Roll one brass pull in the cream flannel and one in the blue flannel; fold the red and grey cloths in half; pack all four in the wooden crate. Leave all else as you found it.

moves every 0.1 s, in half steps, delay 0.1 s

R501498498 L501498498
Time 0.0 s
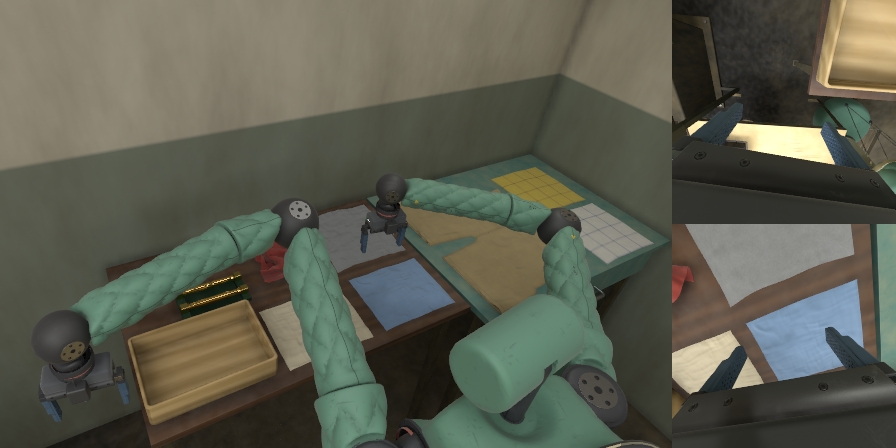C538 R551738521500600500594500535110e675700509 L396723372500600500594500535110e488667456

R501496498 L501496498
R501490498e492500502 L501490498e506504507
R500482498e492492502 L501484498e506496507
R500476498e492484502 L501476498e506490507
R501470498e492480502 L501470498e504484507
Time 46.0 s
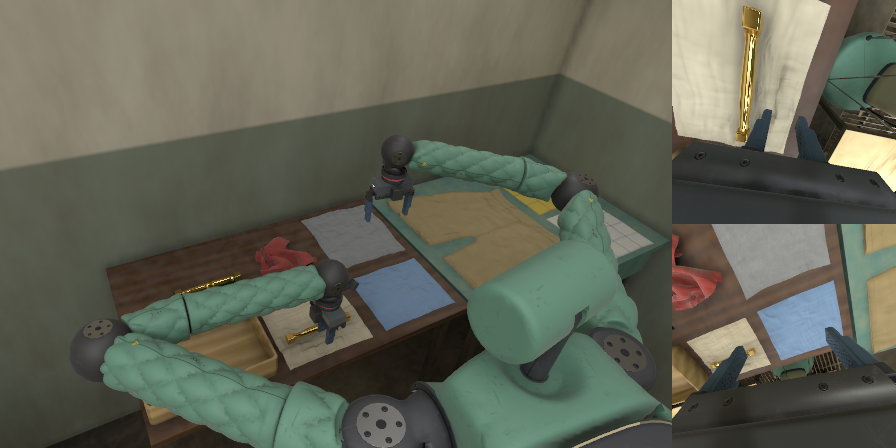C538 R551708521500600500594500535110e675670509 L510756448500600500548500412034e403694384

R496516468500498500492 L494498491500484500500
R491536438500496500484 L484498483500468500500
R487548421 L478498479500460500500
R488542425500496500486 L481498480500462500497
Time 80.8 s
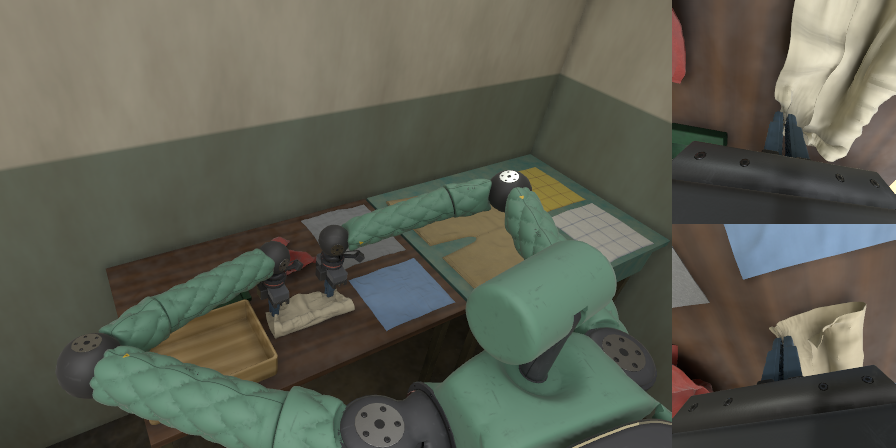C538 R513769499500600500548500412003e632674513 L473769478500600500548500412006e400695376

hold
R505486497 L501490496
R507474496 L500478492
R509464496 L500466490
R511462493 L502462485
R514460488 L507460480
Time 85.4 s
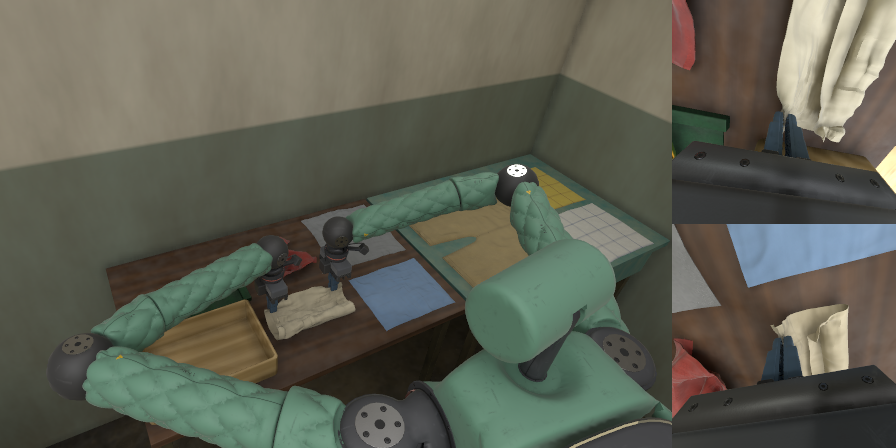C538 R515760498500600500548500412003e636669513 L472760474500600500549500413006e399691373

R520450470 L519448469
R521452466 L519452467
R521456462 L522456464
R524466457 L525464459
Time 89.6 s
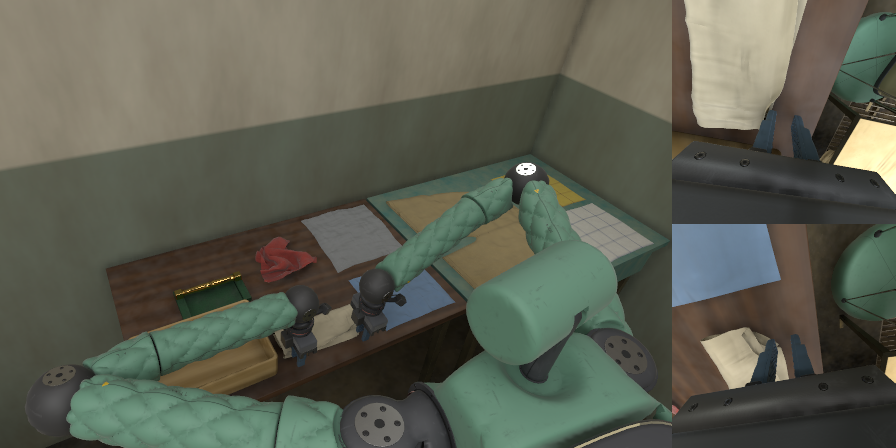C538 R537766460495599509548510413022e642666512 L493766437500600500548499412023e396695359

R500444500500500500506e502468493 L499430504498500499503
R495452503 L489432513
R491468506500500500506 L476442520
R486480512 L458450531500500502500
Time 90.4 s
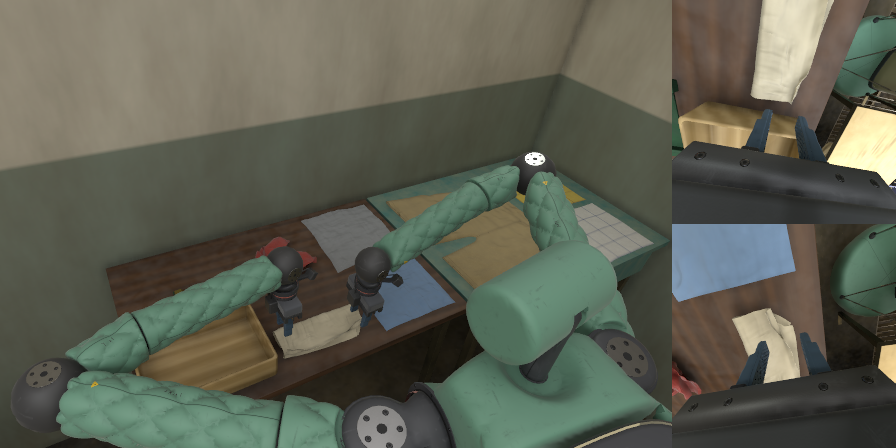C538 R532752463495600509548510413045e642658511 L481744446501600498548498412034e395685355

R476494510 L432480550502500501503
R477496508 L438488548
R479496505500500502503 L444494549
R478496503 L445498546
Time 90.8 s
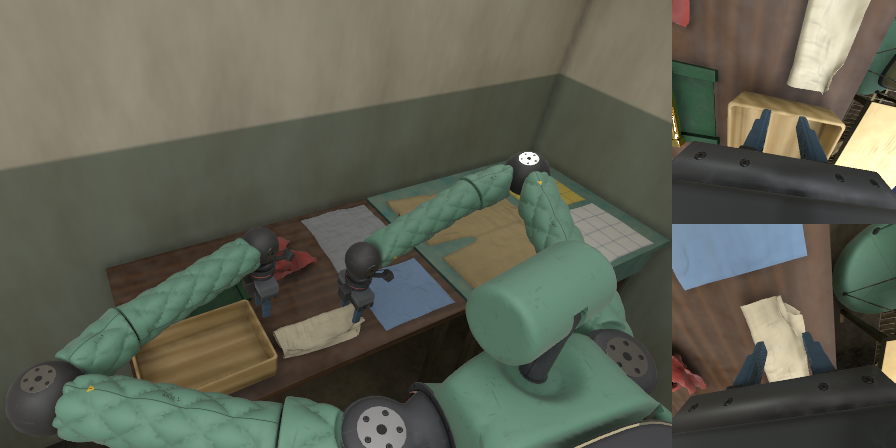C538 R526751465496600508548510413051e638658511 L467740456501600499548499412037e395684353

R476496504 L444498547e502500516
R476498502 L445498544e503496520
R478498501502500500503 L445498546500500502503
R478500501 L446498548
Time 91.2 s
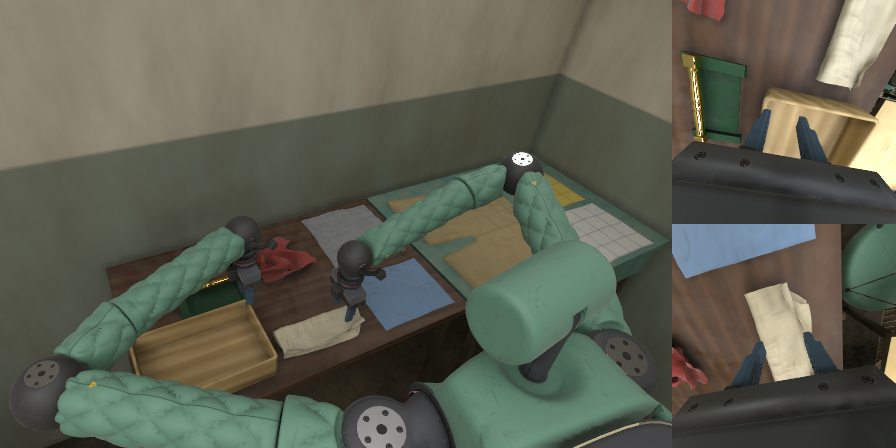C538 R521751466495600509548510413054e634658511 L455740466501600499548499412037e395684355

R478500501500500500500 L446500548502500501504
R475500500 L446502548
R477500497500500500503 L448504548
R477502497 L446506550e506504540
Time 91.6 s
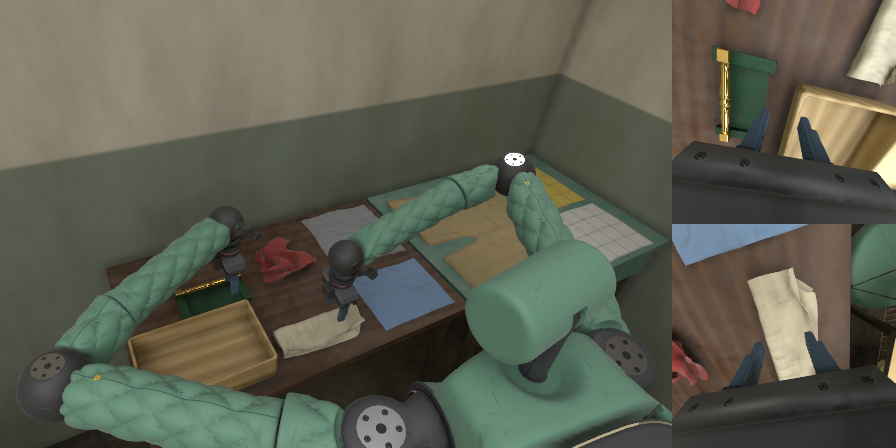C538 R515751467495600509548510413059e627659510 L442741478500600500548499412041e396685361

R477504497 L446508550e509504543
R476504496 L446508550e509506545
R476506494500500502503 L448510550500500502503e511510547
R474504496e468510496 L449512552e512508550
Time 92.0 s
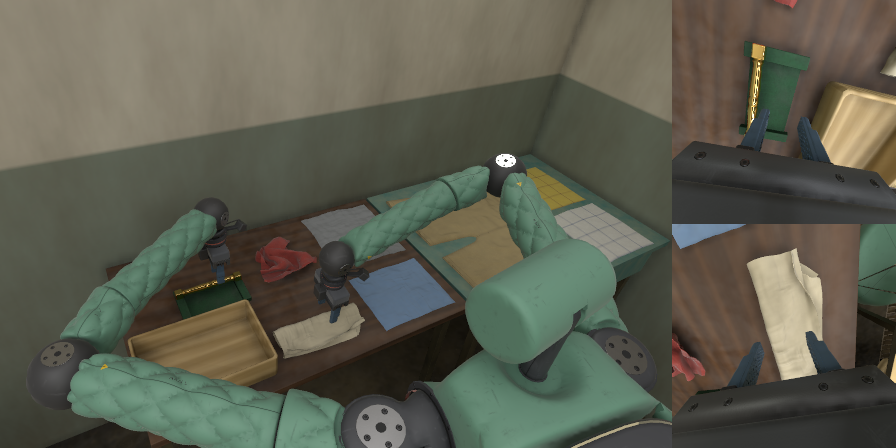C538 R510753466496600509548510413060e623660510 L431743487500600499548499412041e397685365

R476506494 L450514549e512508550
R486502495 L468508530
R497500497500500500500
hold
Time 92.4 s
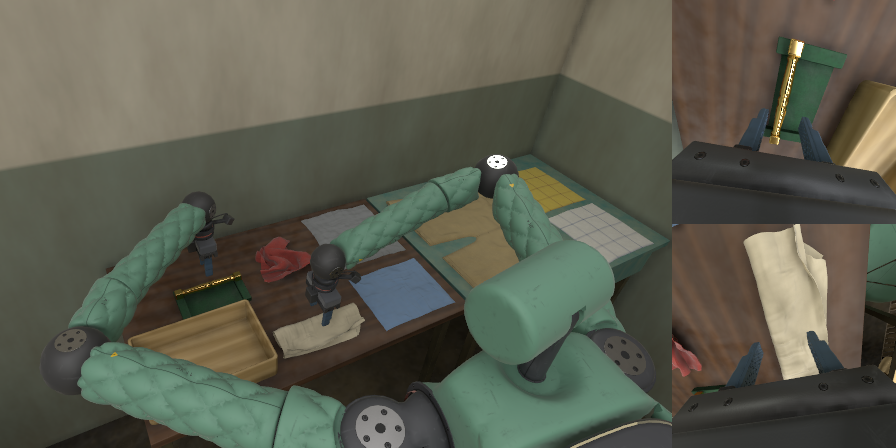C538 R505754466495599509548510413063e618661509 L422746497500600499548499412044e399685372

hold
hold
hold
R498512507495500497497
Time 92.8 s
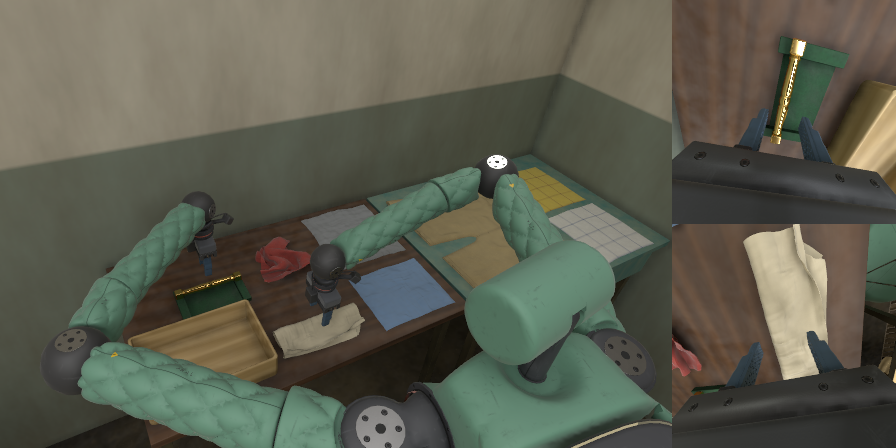C538 R505754466495599509548510413063e618661509 L422746497500600500548500412044e399685372

R495524512490500494500
R495530512488500493500
R498528507488500495496
R500528502
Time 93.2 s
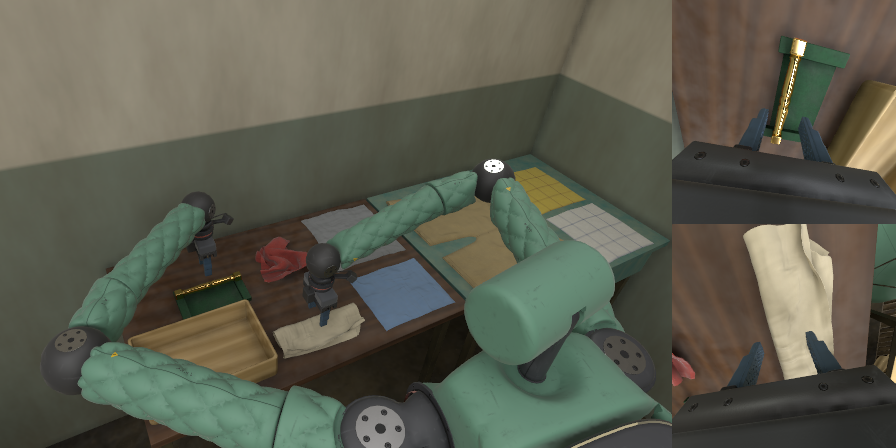C538 R504758468499600503548504412060e617665510 L421746497500600500548500412044e399685372

R502526500
R503524497500500500500
R502522500
R502522500
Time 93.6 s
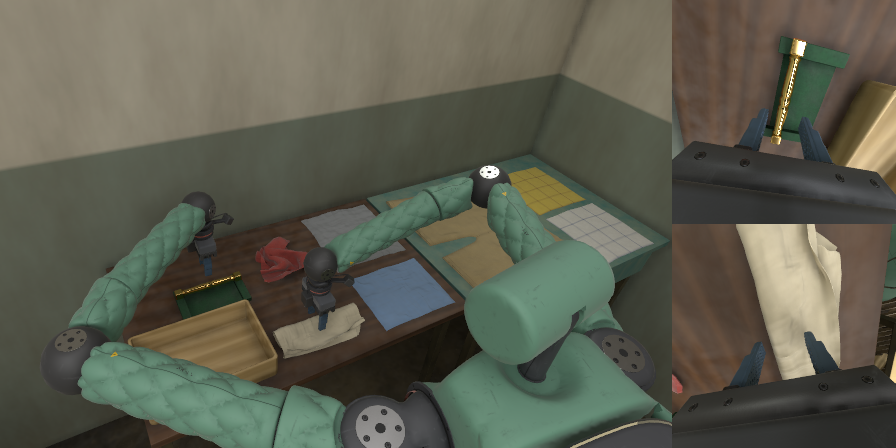C538 R504764468500600500548500412056e617670510 L422746497500600500548500412044e399685372

R502520500
hold
R504502499
hold
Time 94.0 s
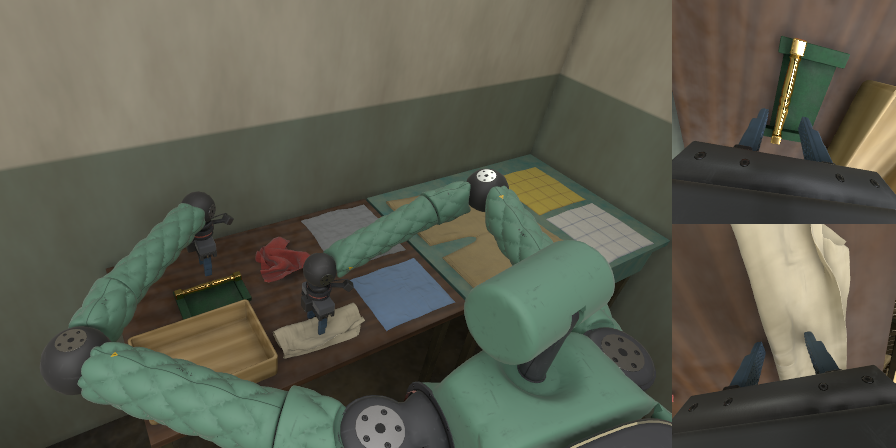C538 R504769468500600500548500412056e616673510 L422746497500600500548500412044e399685372

R501498498500500500486
R501496498
hold
hold
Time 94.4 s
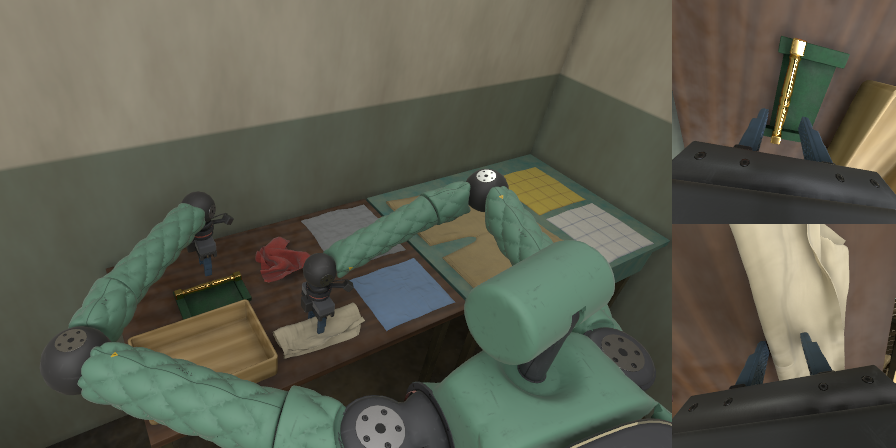C538 R504769468500600500548500412042e616673510 L422746497500600500548500412044e399685372

R502498500500500500488
hold
hold
hold
R504496499500500502490
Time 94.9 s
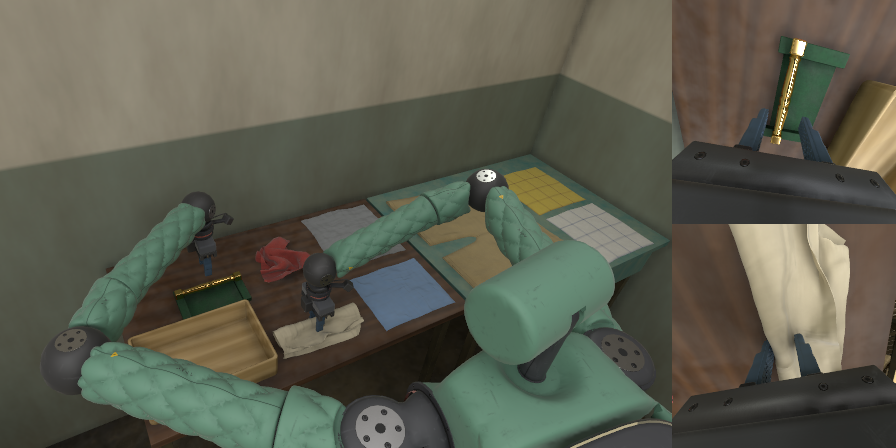C538 R504769468500600500548500412030e616673510 L422746497500600500548500412044e399685372

R504496499500500502490
R502496500500500500490
R501496498500500500490
R501496498500500500490
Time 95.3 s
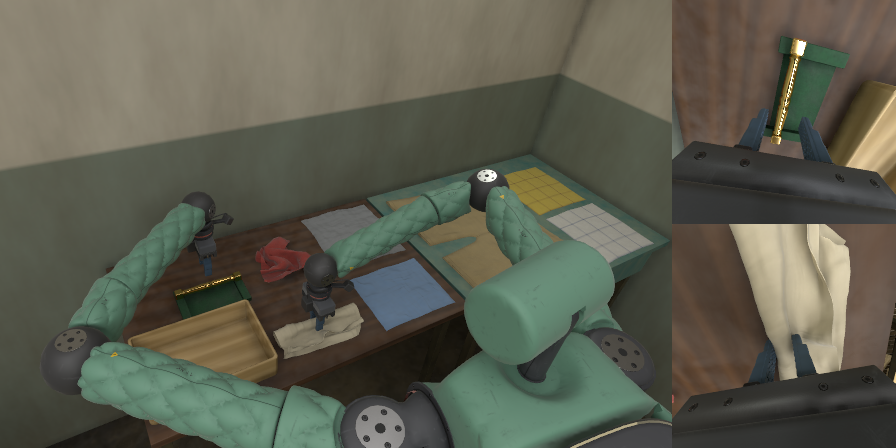C538 R504769468500600500548500412024e616673510 L422746497500600500548500412044e399685372

hold
hold
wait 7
R502480500
R500464502e498488499
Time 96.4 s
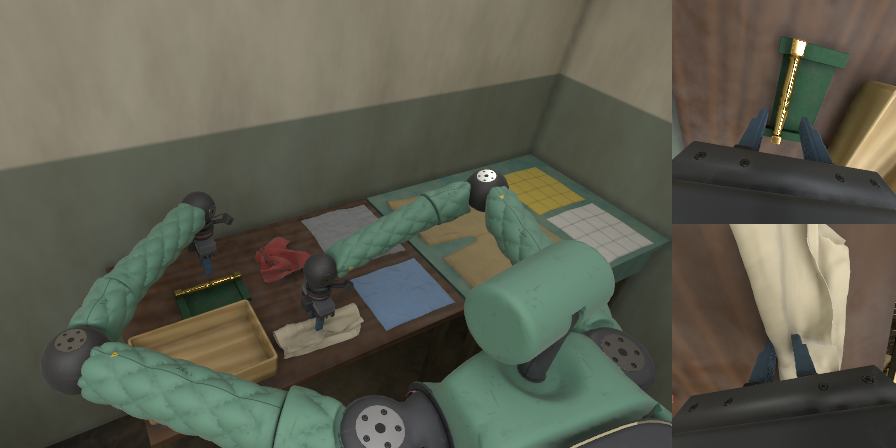C538 R504768468500600500548500412024e616672510 L422746497500600500548500412044e399685372

R499454504e500480498
R499450504e497480497
R498452507507500504500
R495452512516500508500
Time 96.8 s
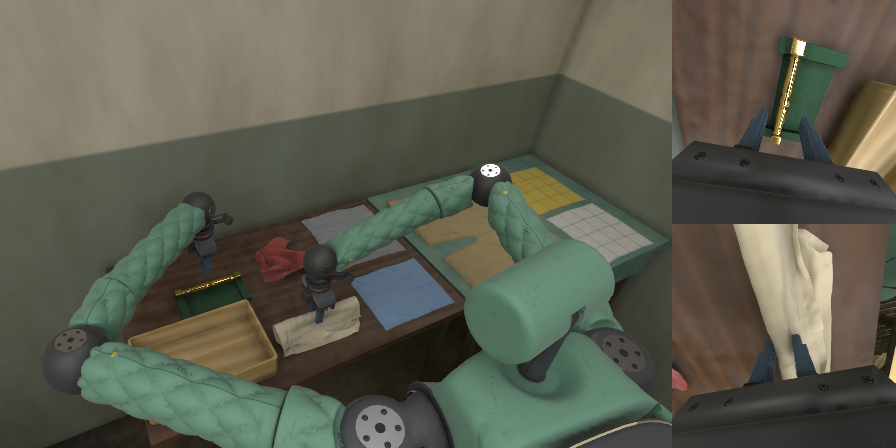C538 R503761469500600500548500412024e617668510 L422746497500600500548500412044e399685372

R493456512521500511500
R493458514521500511500
R492458516519500512500
R494458516519500512500
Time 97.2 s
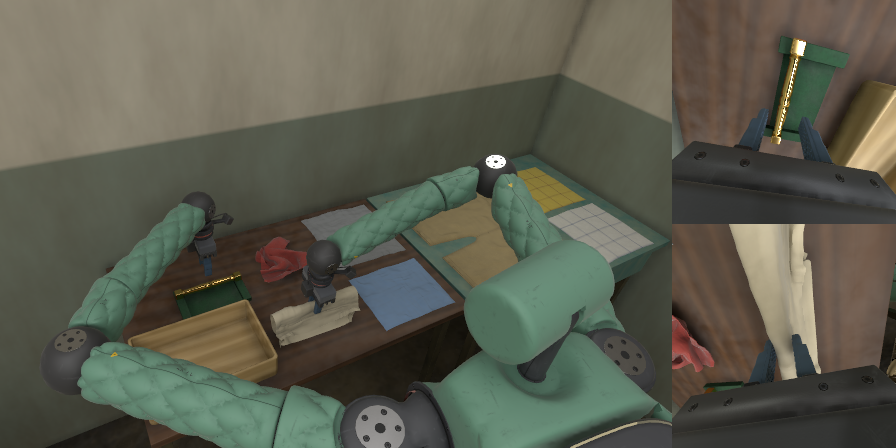C538 R502753472492599515547517414024e617660509 L422746497500600500548500412044e399685372

R496472509512500507500
hold
R502494500
hold
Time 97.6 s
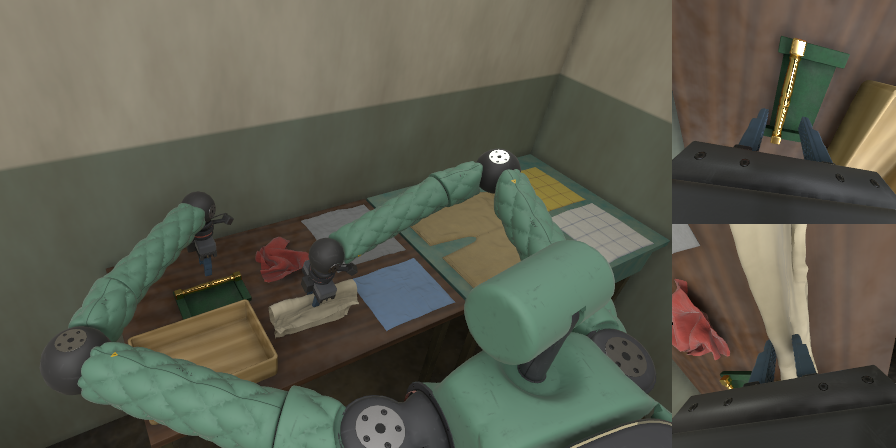C538 R501749474488597522547524415024e618656508 L422746497500600500548500412044e399685372

hold
hold
hold
hold
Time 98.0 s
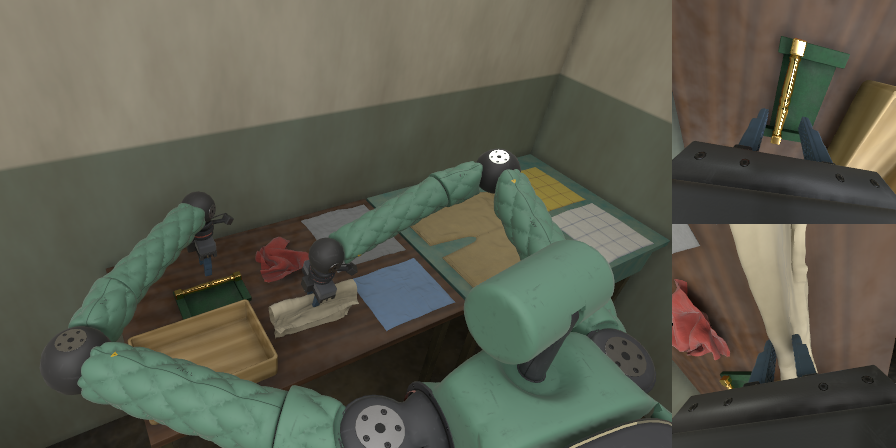C538 R501749474488597521547524415024e618656508 L422746497500600500548500412044e399685372

R504496499
hold
hold
hold
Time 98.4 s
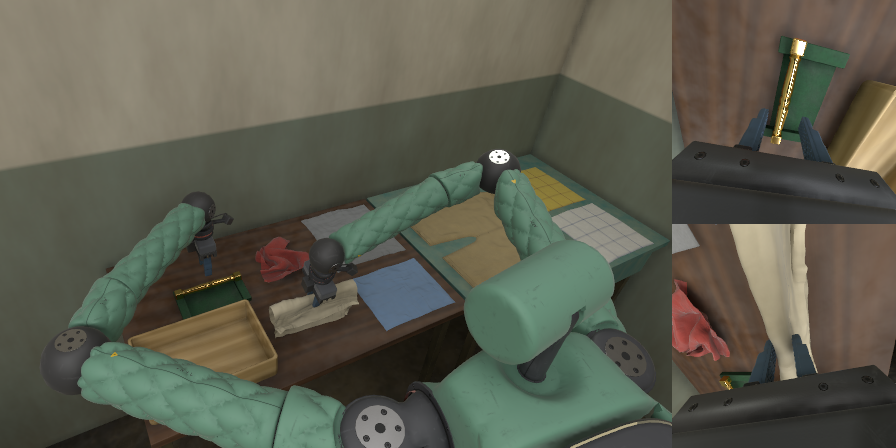C538 R501750474489597521547524415024e618656508 L422746497500600500548500412044e399685372

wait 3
R509474485496500499500
R515456476491500496500
R519448469488500495500
R521456466488500493500e501490498
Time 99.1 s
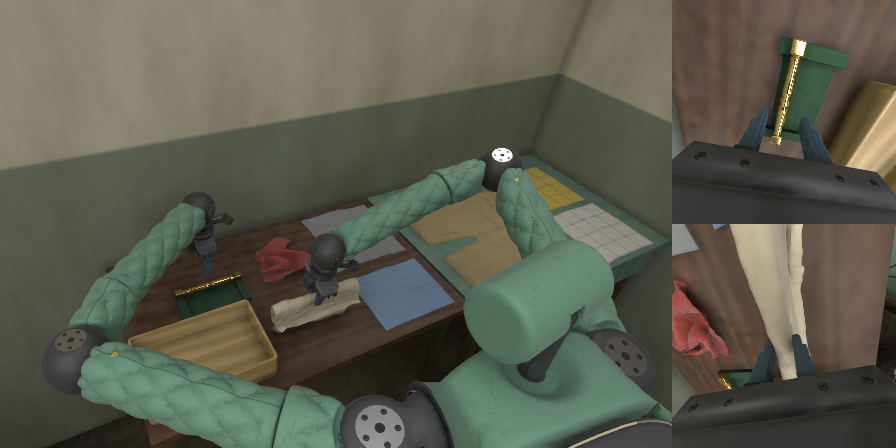C538 R502745471490598517547520414024e619654508 L422746497500600500548500412044e399685372

R522460464488500493500e500492498
R520468464490500494500e500498500 L502496500
R523472461488500495500e502504501
R525478459488500493500e500508502
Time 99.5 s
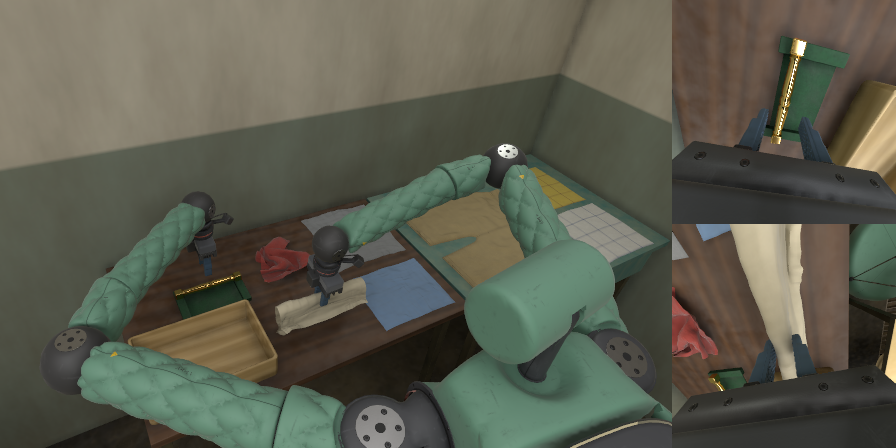C538 R506738464495599509548511413024e621651508 L421746497500600500548500412044e399685372

R527480458488500493500e499510502
R524484457488500495500e499510502
R518488471
R509494487498500499500
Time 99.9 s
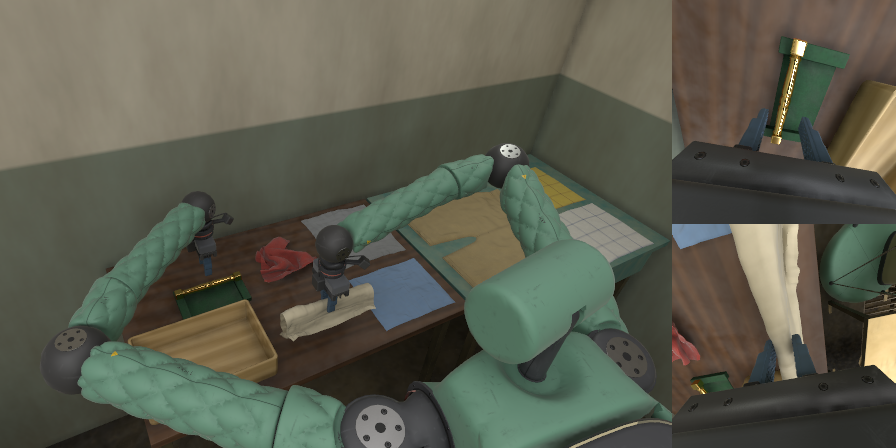C538 R511736456500600501548501412024e622651508 L422746497500600500548500412044e399685372

hold
hold
hold
hold
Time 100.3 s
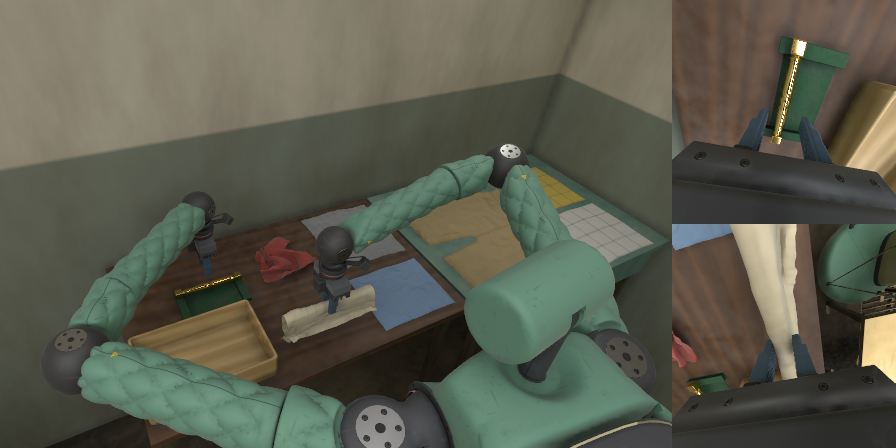C538 R511736456500600500548500412024e622651508 L421746497500600500548500412044e399685372

hold
hold
hold
hold
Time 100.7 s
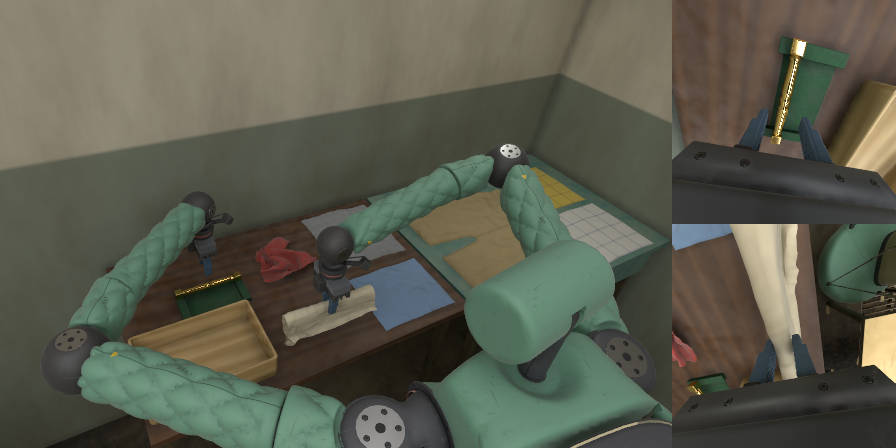C538 R511736455500600500548500412024e622651508 L422746497500600500548500412044e399685372

hold
hold
hold
hold
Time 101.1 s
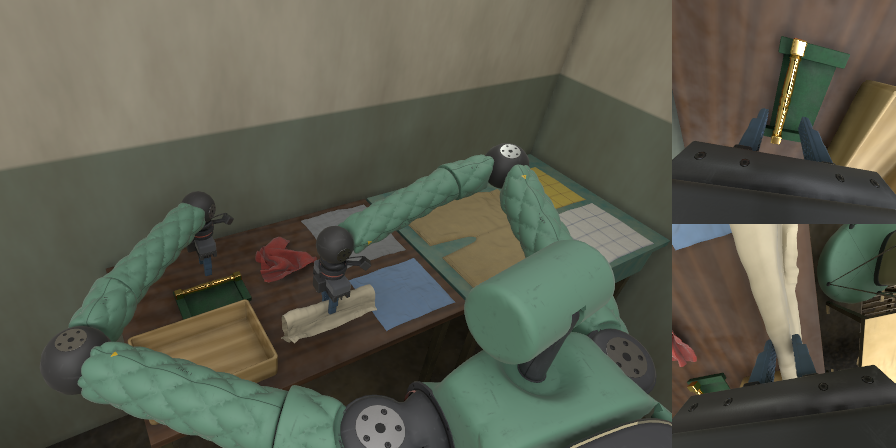C538 R511736456500600500548500412024e622651508 L422746497500600500548500412044e399685372

hold
hold
hold
hold
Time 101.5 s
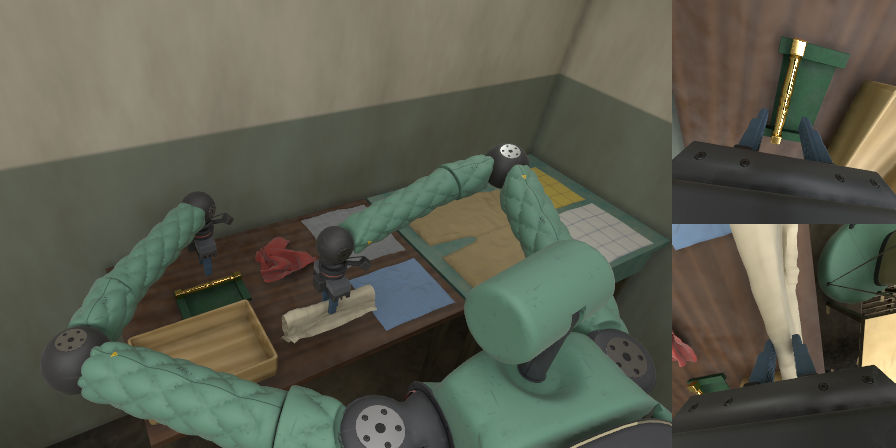C538 R511736456500600500548500412024e622651508 L422746497500600500548500412044e399685372

hold
hold
hold
hold
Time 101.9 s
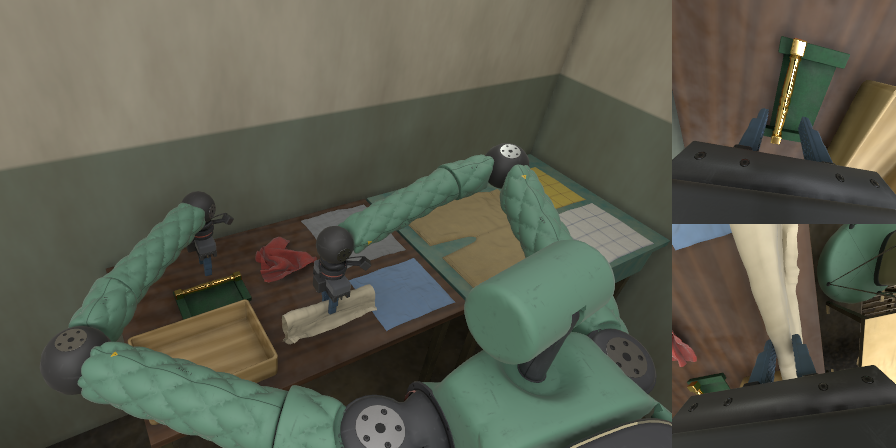C538 R511736456500600500548500412024e622651508 L422746497500600500548500412044e399685372

hold
hold
hold
hold
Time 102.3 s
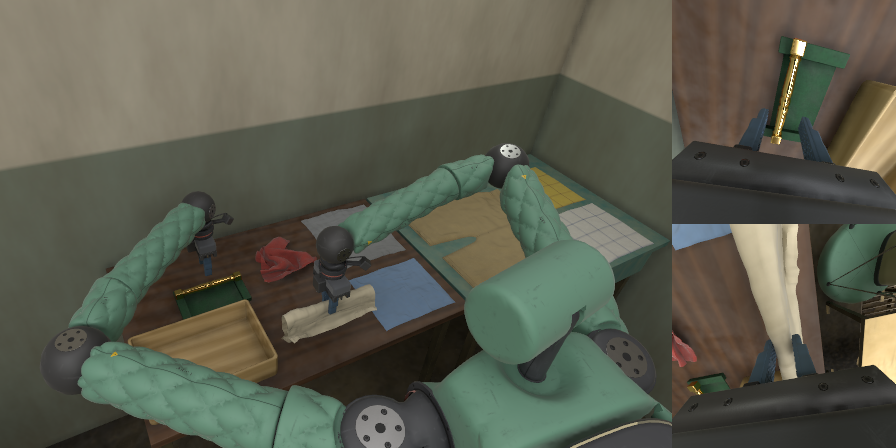C538 R511736456500600500548500412024e622651508 L422746497500600500548500412044e399685372

hold
hold
R497510505
R493528512
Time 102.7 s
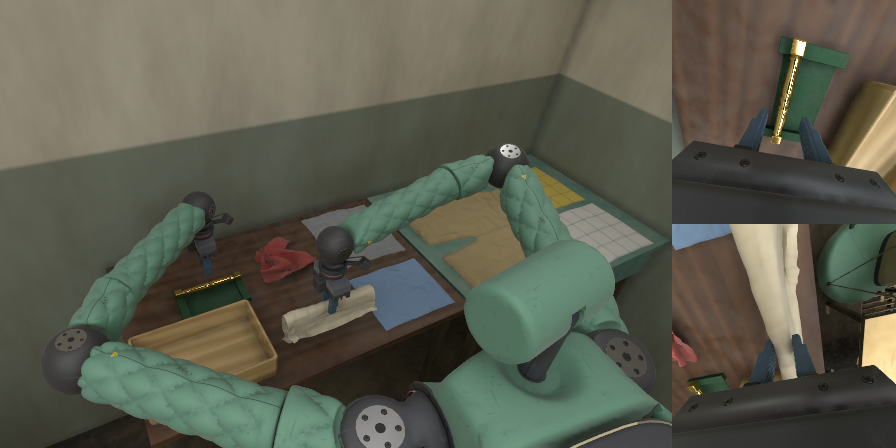C538 R511736456500600500548500412024e622652508 L422746497500600500548500412044e399685372

R490538519
R489536523
R487536530
R485536532
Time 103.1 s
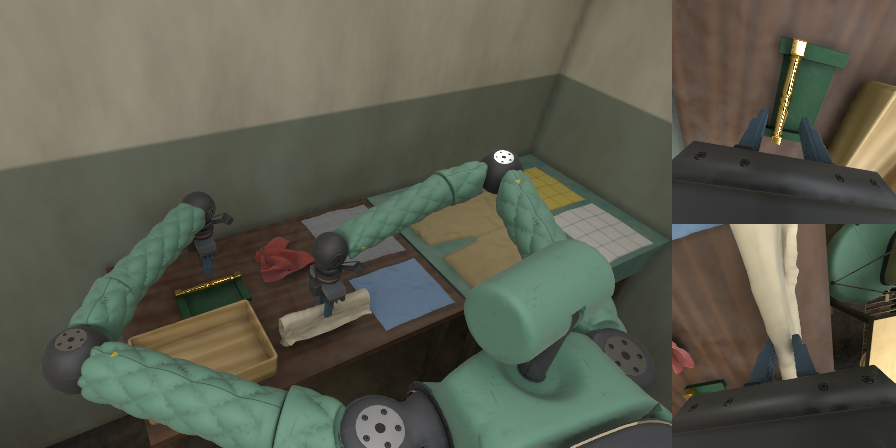C538 R508745460500600500548500412024e621657509 L421746497500600500548500412044e399685372

R480536538
R478536543
R476532545e482532502
R478532543e480532501
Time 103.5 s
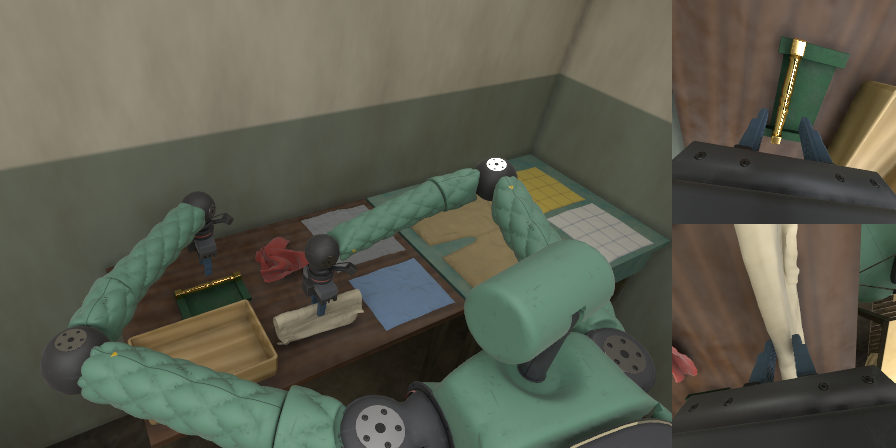C538 R504753468500600500548500412024e618663510 L422746497500600500548500412044e399685372

R479530542e477532499
R481530540e484536502
R481528540e482534500
R480526538e482534500
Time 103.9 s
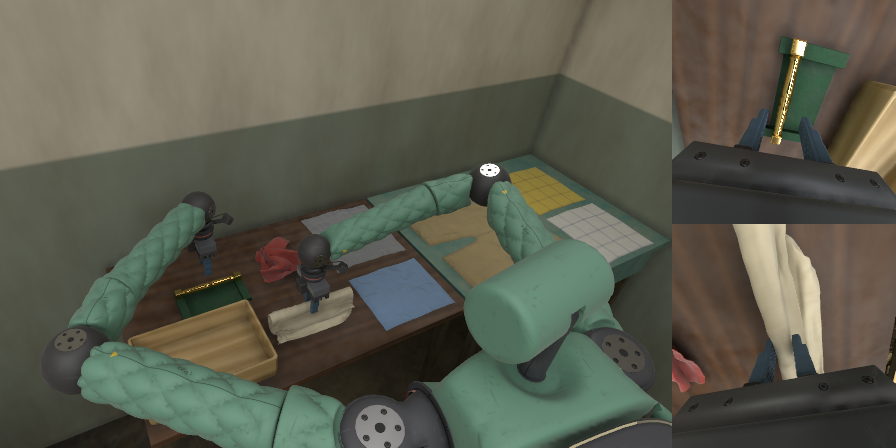C538 R499761477500600500548500412024e616668510 L422746497500600500548500412044e399685372

R483522533e479532499
R486516526e481526498
R490514519e483524498
R494506516e483522498
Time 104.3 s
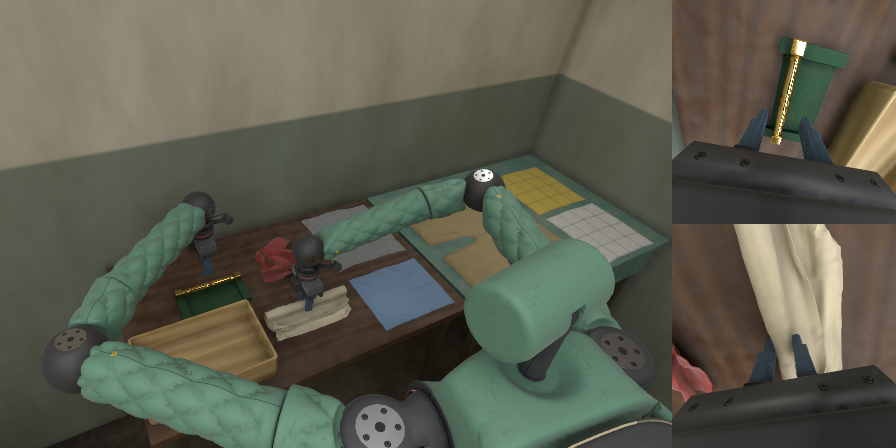C538 R495767484500600500548500412024e614672510 L422746497500600500548500412044e399685372

R497502511e487520499
R498500507e485514498
Re487510497
R500494500
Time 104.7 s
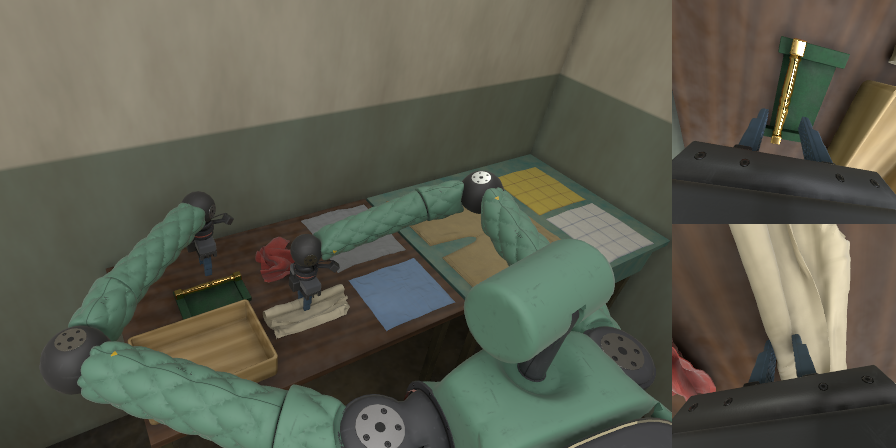C538 R494769486500600500548500412024e612674510 L422746497500600500548500412044e399685372

R502492500
hold
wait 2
R502498500500500500511
hold
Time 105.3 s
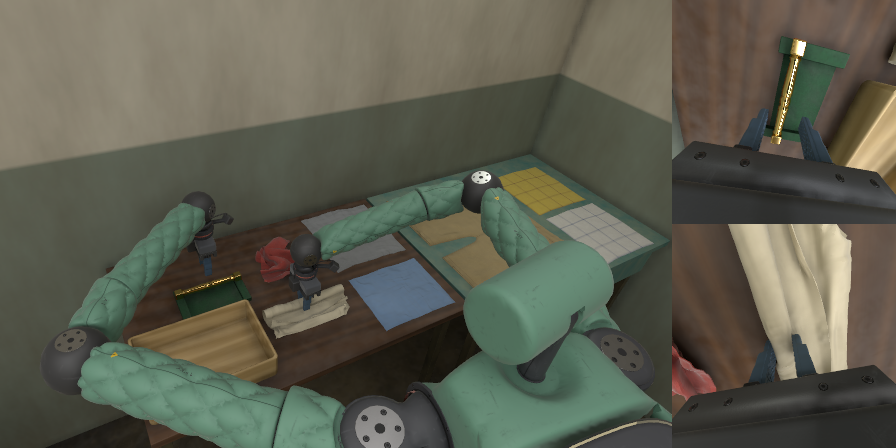C538 R494768486500600500548500412024e613674510 L422746497500600500548500412044e399686372

hold
hold
hold
hold
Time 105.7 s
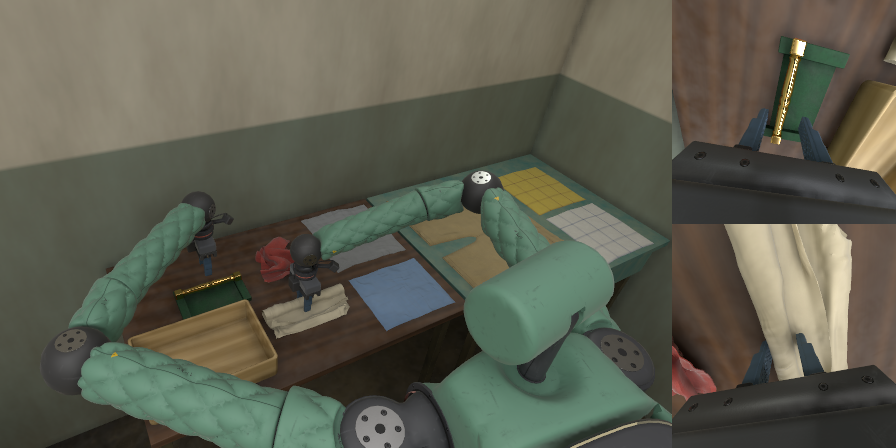C538 R494768486500600500548500412035e612674510 L422746497500600500548500412044e399686372

R502494500510500506500
R502492500522500513500
R502490500527500516500
R500490500527500516500
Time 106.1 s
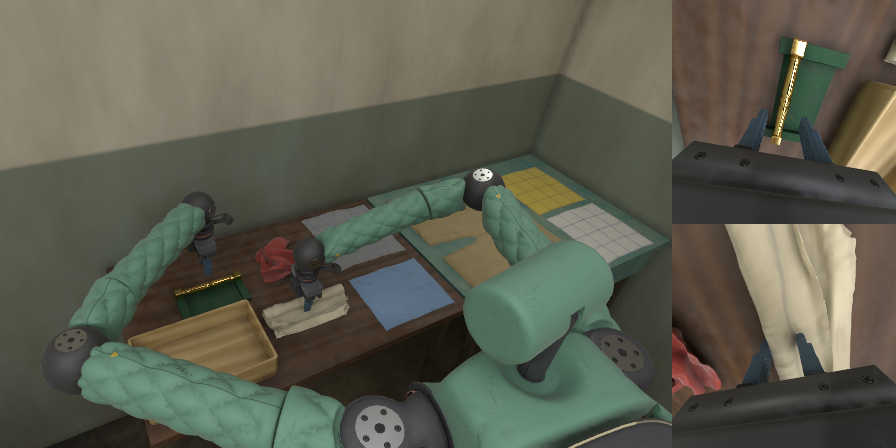C538 R494768486495599510548511413035e613671510 L422746497500600500548500412044e399686372

R500490502529500516500
R500490500526500514490
R502494500516500508490
R504498499507500502490
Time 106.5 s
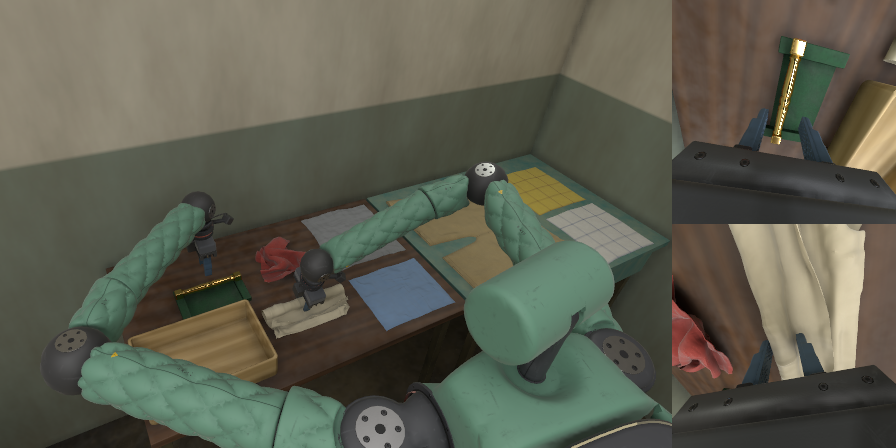C538 R494767487485595528546532417031e613666509 L422746497500600500548500412044e399686372

R504500499502500500490
R503500495500500500490
hold
hold
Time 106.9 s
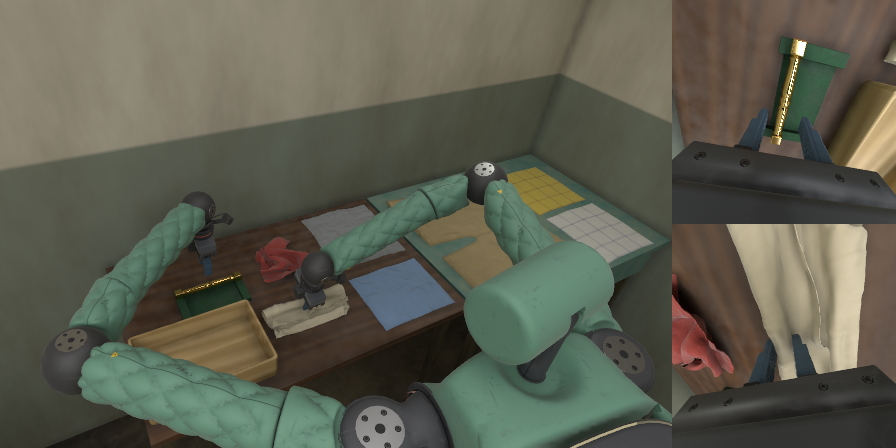C538 R494767487485594529546533417024e613666509 L422746497500600500548500412044e399686372

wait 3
R503494497
R504490499498500499500
R502490500486500493500
R500488502474500488500
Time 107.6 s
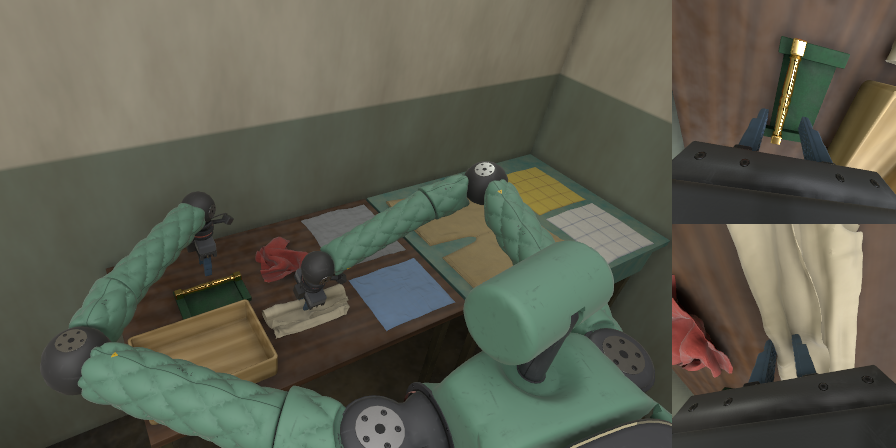C538 R494767486487596525546528416024e613666509 L421746497500600500548500412044e399686372

R500490502469500483500
R500492502469500483500e486532501
R500494500469500483500e482536500
R500488502467500483500
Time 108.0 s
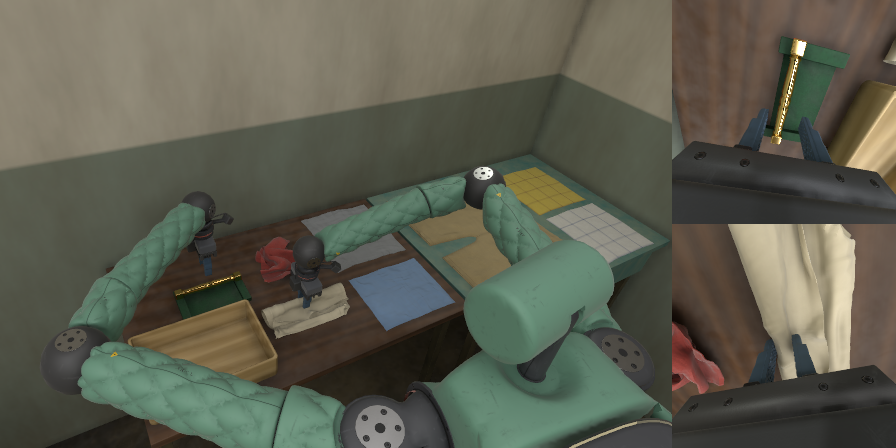C538 R494766487498600505548506413024e613670509 L422746497500600500548500412044e399685372

R500490500467500481500
R500492502467500481500
R500494500467500483500
R502494501467500483500
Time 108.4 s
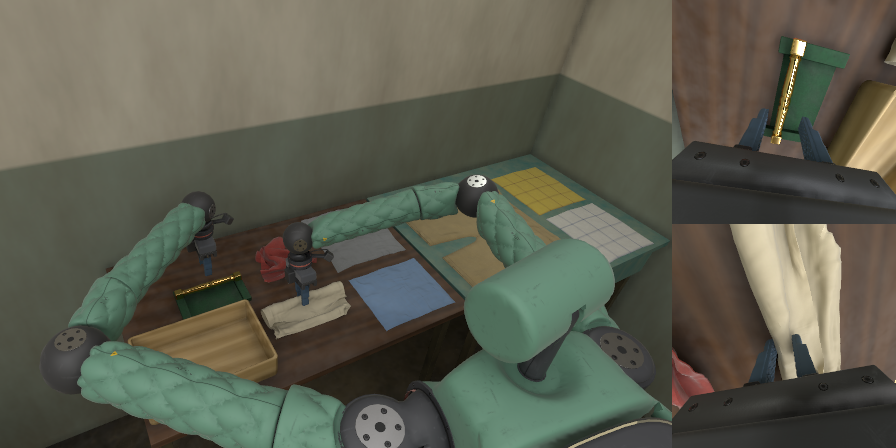C538 R493766488512597478547475415024e609679509 L421746497500600500548500412044e399685372

R500492502469500483500
R500494502469500481500
R500496500467500481500
R500498502469500483500
